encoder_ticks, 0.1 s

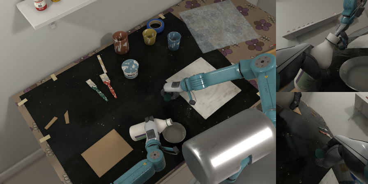R joints 101 50 -124 94 -136 16 -134, 595 -242 60, 20 2 -98, 81 56 17, 15, tips 16 28 124, 15 69 125, 6 45 63. L joints 60 21 -91 107 -23 -59 99, 502 -70 81, 45 -42 -79, -80 20 -57, 36, tips 15 -17 122, 21 -71 122, 3 -66 127. Torso joints 259. Camera 9 305 1222, 49 -31 -81, -60 -80 -6
3196,2620,641,3115,499,2226,526,15,16,28,124,15,69,125,6,45,63,2725,2288,1010,3261,1785,1377,3178,36,15,-17,122,21,-71,122,3,-66,127,259

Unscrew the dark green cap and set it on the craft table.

3124,2612,686,3072,438,2222,544,0,17,45,119,17,53,121,6,44,64,2727,2288,1009,3263,1788,1373,3173,22,20,-62,107,20,-54,119,5,-42,117,259
